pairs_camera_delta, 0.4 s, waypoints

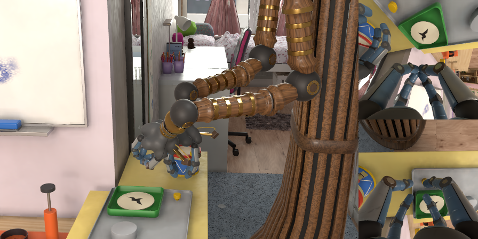R 9 184 1714, -5 97 23, -75 12 -65, 43, tips 0 -31 179, 31 0 178, 0 31 179, -32 0 178. L -117 123 1578, -46 50 73, 7 85 -53, 6, tips 0 13 177, 11 0 176, 0 -12 176, -11 0 176. Camera 829, 0 -95 -32

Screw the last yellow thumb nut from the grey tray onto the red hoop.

R: position x=-17 y=+17 z=-30 rotation rx=+5.0 ry=+2.2 rz=-2.3 grip=-1 thumb thumb_x=+0 thumb_y=+0 thumb_z=+0 index index_x=+0 index_y=+0 index_z=+0 ring ring_x=+0 ring_y=+0 ring_z=+0 | L: position x=-13 y=+18 z=-64 rotation rx=+19.2 ry=-12.6 rz=-13.8 grip=+7 thumb thumb_x=+0 thumb_y=+3 thumb_z=+2 index index_x=+6 index_y=+0 index_z=+3 middle middle_x=+0 middle_y=-4 middle_z=+3 ring ring_x=-5 ring_y=+0 ring_z=+3
